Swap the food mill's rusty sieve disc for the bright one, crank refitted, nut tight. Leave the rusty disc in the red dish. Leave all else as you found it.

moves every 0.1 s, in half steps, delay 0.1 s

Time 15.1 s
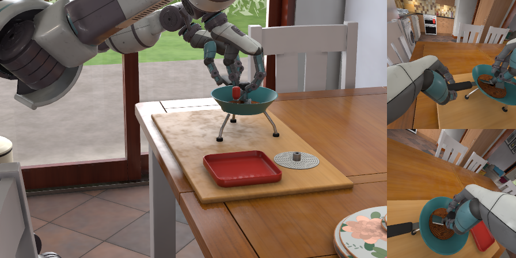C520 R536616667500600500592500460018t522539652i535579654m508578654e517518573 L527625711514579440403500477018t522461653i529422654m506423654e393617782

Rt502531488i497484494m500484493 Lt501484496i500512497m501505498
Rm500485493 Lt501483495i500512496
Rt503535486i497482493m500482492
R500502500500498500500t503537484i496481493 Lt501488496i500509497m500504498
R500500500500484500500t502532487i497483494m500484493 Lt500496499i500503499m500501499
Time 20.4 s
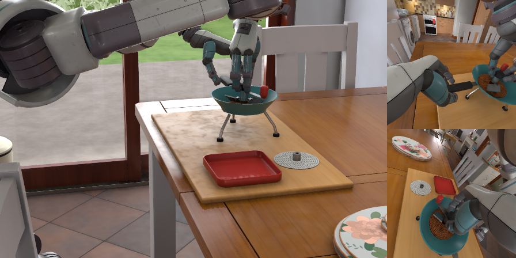C520 R537616667500600500464500407025t521536653i534582655m508581655e530542588 L527625711514579440403500477030t521467653i530417655m506417654e393617782

R502496500500536500500t500495500i500504500m501505500
R502496498500560500500m501502500
R502498496502590500500
R502500496502612500500
R501502494502622500500
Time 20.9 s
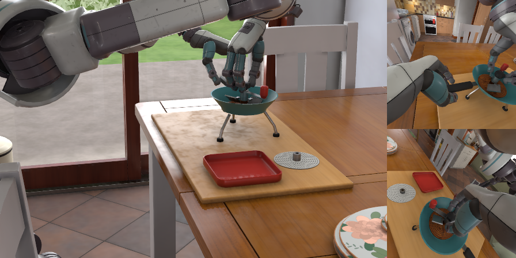C520 R537615667501600500423501436036t521530653i534586655m509587655e530542585 L527625712514579440403500477030t521467653i530417655m506417654e393617782

R499502494502624502500 L500498498
R499500494502624502500
R498500496504624502500
R496500496504624500500
R496500496504622500500
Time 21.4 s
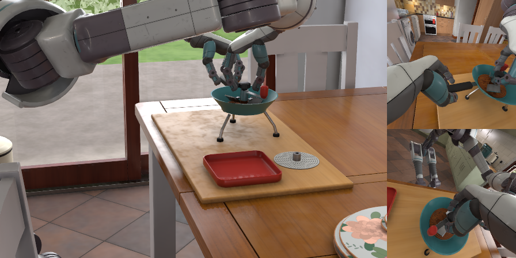C520 R537616666500600499408501538036t521530653i534586655m509587655e527544562 L527625711514579440403500477030t521467653i530417655m506417654e393617782

R496498498504612500500
R496500500504600500500e460506406
R496500502504590498500
R496500502504578498500
R498498502504570498500
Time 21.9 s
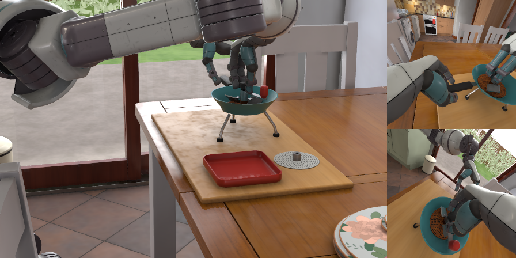C520 R536616666500600499473501596036t521530653i534586655m509587655e517544538 L527625711514579440403500477030t521467653i530417655m506417654e393617782

R498500502502568498500
R498500500502566498500
R496498502502562498500e472436502
R498498502500558498500
R498498502500558498500
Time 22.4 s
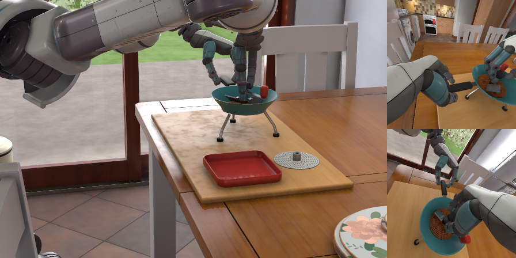C520 R536616666499600500530500595036t521530653i534586655m509587655e510533533 L527625711514579440403500478030t521467653i530417655m506417654e393617782

R498500502500560498500e493468515
R498500502500566498500e513512513
R502500502500570498500e531540517
R502502500500574498500e537540531
R500500502498584498500e537508561
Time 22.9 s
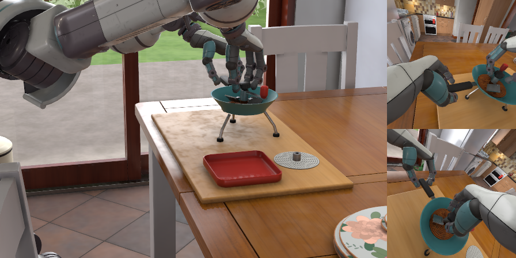C520 R536616667499600501577500564036t521530653i534586655m509587655e510529537 L527625711514579441403500477030t521467653i530417655m506417654e393617782

R498500504498596498500
R499498506498606498500
R499498506498616498500e515432646
R502498504498622500500
R502500502496624500500
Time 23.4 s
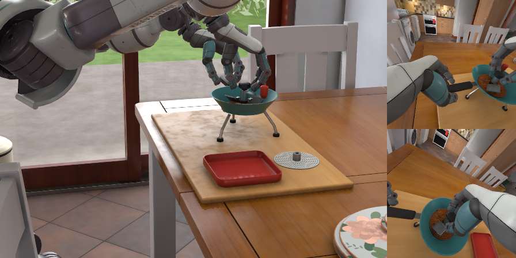C520 R536616667499600502598501479036t521530653i534586655m509587655e517522560 L527625711514579440403500477030t521467653i530417655m506417654e393617782

R502498502496622500500
R500498502496622502500e506492613
R500498502496594502500
R500500500496548502500
hold
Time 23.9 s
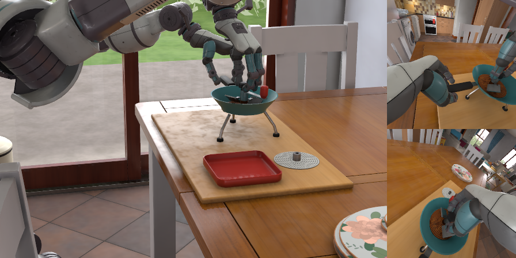C520 R537615668500600501540501408036t521530653i534586655m509587655e519517588 L527625711514579440403500477030t521467653i530417655m506417654e393617782

hold
hold
hold
R500504500t501502500i500498500m500498500
R500506500t501505500i500495500m500495500
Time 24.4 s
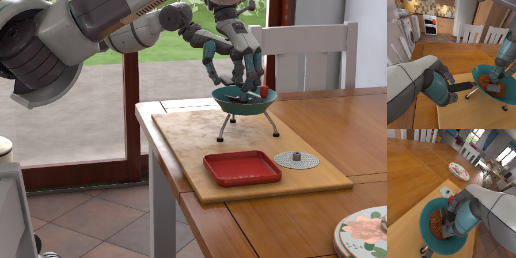C520 R537615667500600500539500408036t521530653i534586655m509587655e519517590 L527625711514579440403500477030t521467653i530417655m506417654e393617782

Rm500495500 L500500500
R500502500500498500500t500504500i500495500m500495500
R500500500500490500500t500503500i500495500m500499500
R498500500500480500500t500503500
R498500500500456500500t500501500i499499500m500497499e498502472
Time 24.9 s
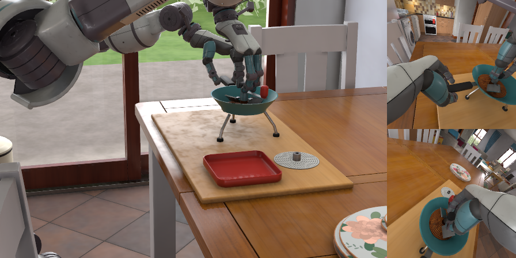C520 R537616667500600500543500410025t522535653i534580655m509582655e519517590 L527625711514579440403500477030t521467653i530417655m506417654e393617782

R498502500500432500500t500506498i499497498m500495498
R498502498500406500500t500510497i499495498m500493497
R498502500502388500500t500510497i499494498e497516393
R498500498502380500500
R498500498502380500500
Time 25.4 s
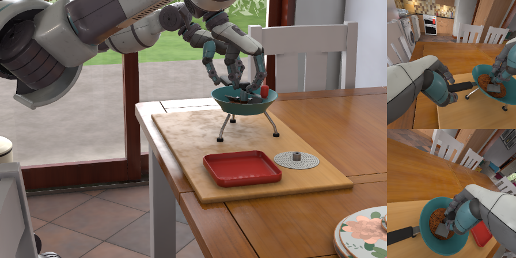C520 R536616667500600499592500462022t522537652i533579654m509580654e518518575 L527625711514579440403500477030t521467653i530417655m506417654e393617782

R498502498502386500500
R498502498502392500500e486576360
R498502498502400500500
R500502498502410502500e478548408
R498502498502416502500e467498439
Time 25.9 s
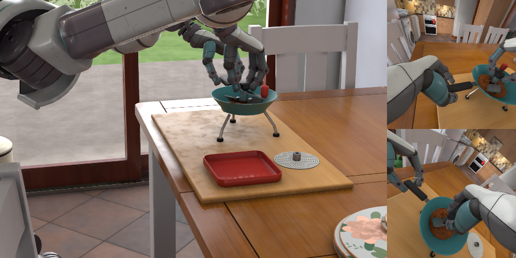C520 R536616667501600498585500553022t522538652i533579654m509580654e515532543 L527625711514579440403500477030t521467653i530417655m506417654e393617782

R498502498504422502500e467480461
R500502498504432502500e478488474
R502504498502438502500
R502504498500440502500
R500504498500438504500
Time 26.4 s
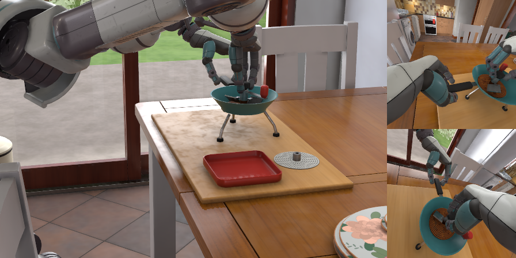C520 R536616667501600500537500593022t522537652i533579654m509580654e509531533 L527625711514579440403500477030t521467653i530417655m506417654e393617782

R500502498500438504500
R500502498500438504500
R500502498500436502500
R500502498500430502500
R500502498500422502500
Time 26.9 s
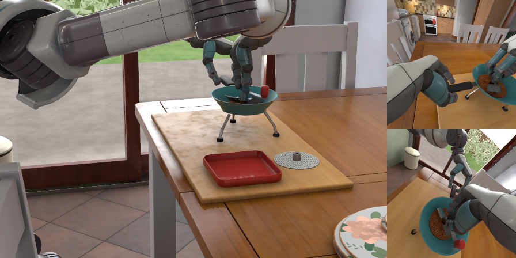C520 R536616666501600500483500598022t522537652i533579654m509580654e514542533 L527625711514579441403500477030t521467653i530417655m506417654e393617782

R500502498498416504500
R502502500498406502500
R502502500496394502500
R502502500496384502500
R502502502496378502500
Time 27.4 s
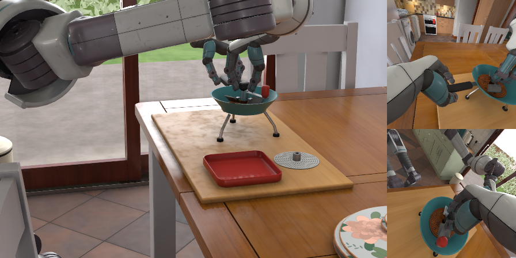C520 R537616666501600501416500555022t522537652i533579654m509580654e523546549 L527625711514579441403500477030t521467653i530417655m506417654e393617782

R502500502496376502500
R502500502496376500500
R500500504496376500500
R500500504496378498500
R500500504496378498500
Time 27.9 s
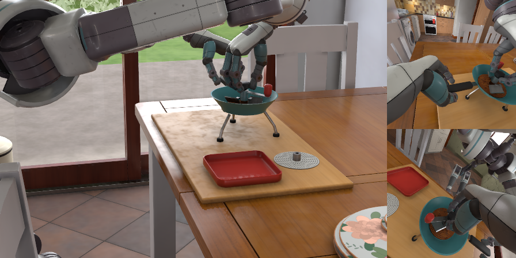C520 R537616667499600502412500452022t522537652i533579654m509580654e530544577 L527625711514579440403500478030t521467653i530417655m506417654e393617782

R500498504496378498500t499510498m500495499e500490550
R500498502496410498500
R500498502496458498500
hold
hold
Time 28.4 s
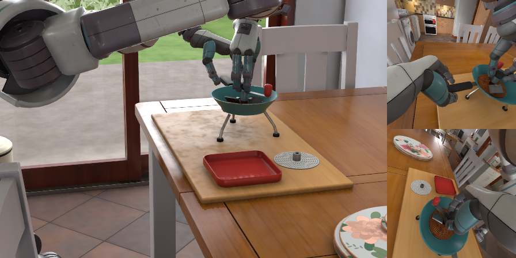C520 R537616667499600500466500406022t522537653i533579654m509580654e530542588 L527625711514579440403500478030t521467653i530417655m506417654e393617782

R500500500500500498500
hold
Rt499506498i500496499m500496499
Rt500501500i500499500m500499500
Rt500499500i500501500m500501500
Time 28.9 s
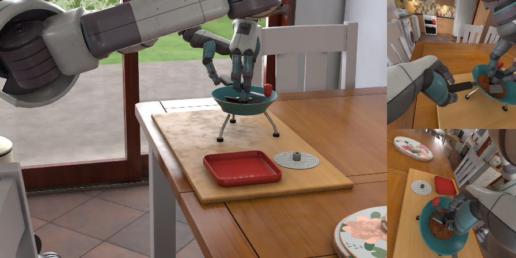C520 R537616667500600500466500406022t521537653i534579654m509580654e530542588 L527625711514579440403500477030t521467653i530417655m506417654e393617782

R500500502500502500500
Rt500499500i500501500m500501500
R500500500500502500500i500501500m500501500
R500500500500504500500t500497500i500504500m500504500
R500498500500510500500t500496500i499505500m500505500
R500498500500520500500i500503500m500503500
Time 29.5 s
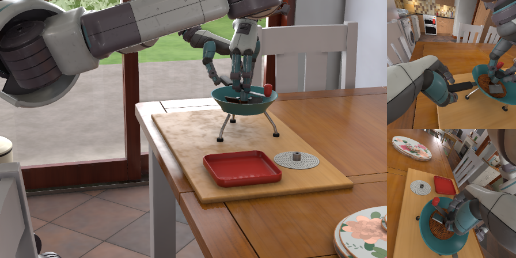C520 R537616667500600500464500407028t522535653i534583654m509583655e530542588 L527625711514579440403500477030t521467653i530417655m506417654e393617782

R500496498500542500500t500497500
R502498498500566500500
R502498496500594500500
R502502496502614500500
R503502494502622500500
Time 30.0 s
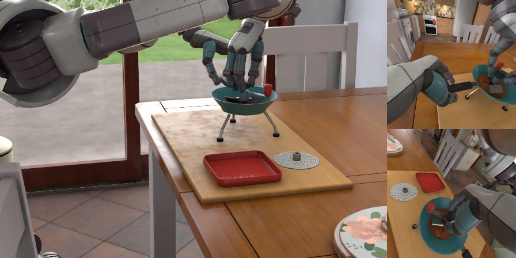C520 R537615667501600499427500432035t521531653i534586654m509586655e530542585 L527625711514579440403500477030t521467653i530417655m506417654e393617782

R501500494502624502500
R499498494504624502500e484518384
R498500496504624500500
R498500496504624500500
R496500498504622500500
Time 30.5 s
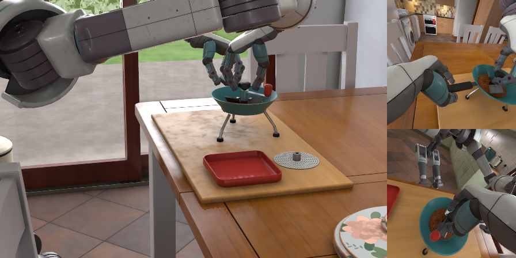C520 R537616666501600498405501532035t521531653i534586654m509586655e526545561 L527625711514579440403500477030t521467653i530417655m506417654e393617782

R496500498504610500500
R496500500504598500500
R498498500504586498500
R498498500504576498500
R496498500504570498500
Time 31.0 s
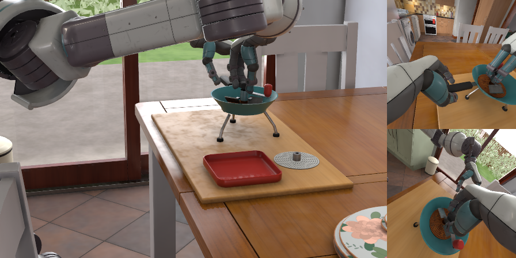C520 R537616666500600498469502595035t521530653i534586654m509586655e517543537 L527625711514579440403500477030t521467653i530417655m506417654e393617782

R496500502502568498500
R498500502502564498500e475456488
R498498502502560498500e474438504
R498500500502560498500
R498498500500558498500e480438524
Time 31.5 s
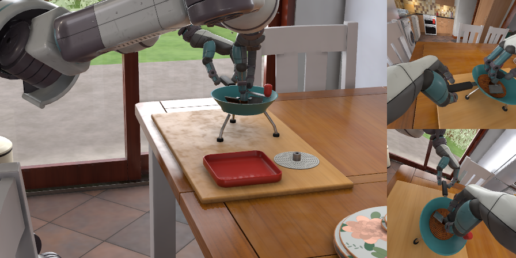C520 R536616666499600500527500596035t521530653i534586654m509586655e510533533 L527625711514579440403500477030t521467653i530417655m506417654e393617782

R498500502498562498500e499478514
R500500502498566498500e519520514
R502500502500572498500e532540519
R502500502500576498500e539540536
R500498502500588498500e534500567
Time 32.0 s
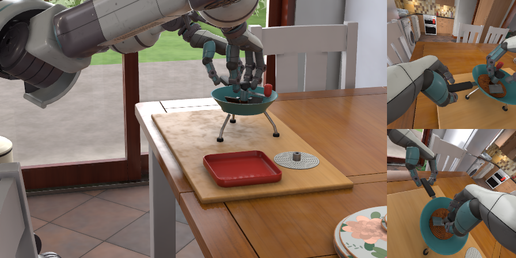C520 R536616667499600500574501567035t521530653i534586654m509586655e511530537 L527625711514579440403500477030t521467653i530417655m506417654e393617782

R498498504498598498500
R499496506498608498500
R499498506498616498500e513432650
R502500504496622498500
R502500502496624500500
